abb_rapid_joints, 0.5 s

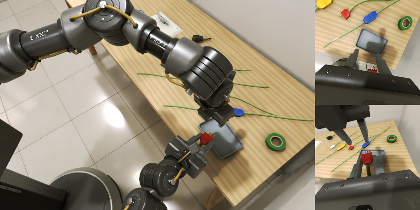R joints 56 -15 -53 57 -29 -31 -136, 655 261 139, 50 73 -47, 82 -57 0, 31. L joints 105 23 -119 62 -74 10 -3, 682 340 157, 15 15 -98, 74 -67 1, 51. Torso joints 713. Camera 615 -1 782, -16 49 -85, 98 18 -9
T_ROB_R: MoveAbsJ [56.3,-14.7,-52.5,57.0,-28.6,-30.6,-136.2], vmax, fine, tool0;
T_ROB_R: g_MoveTo 31.2;
T_ROB_L: MoveAbsJ [104.7,23.2,-119.4,62.0,-73.8,10.3,-3.2], vmax, fine, tool0;
T_ROB_L: g_MoveTo 51.2;
Set_torso [712.8];

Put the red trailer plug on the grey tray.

T_ROB_R: MoveAbsJ [56.3,-14.7,-52.5,57.0,-28.6,-30.6,-136.3], vmax, fine, tool0;
T_ROB_R: g_MoveTo 0.0;
T_ROB_L: MoveAbsJ [106.6,16.2,-122.8,58.9,-75.3,17.0,6.7], vmax, fine, tool0;
